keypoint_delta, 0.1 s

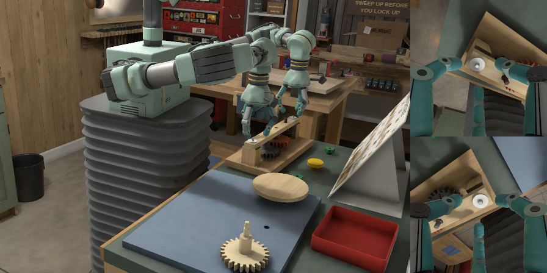R 167 428 1194, 0 100 -1, -100 0 9, 56, tips 0 -36 146, 31 18 147, -31 18 147. L 340 427 1442, 0 100 0, 43 0 -90, 55, tips 0 36 146, 31 -18 147, -31 -18 147. Base. Camera 565, 1 35 94, 100 -4 0

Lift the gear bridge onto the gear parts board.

R500509499503500501494500501t500501500i500500500m499500500 L500509500503501495499501503t500500500i500500500m499499500 B500500500
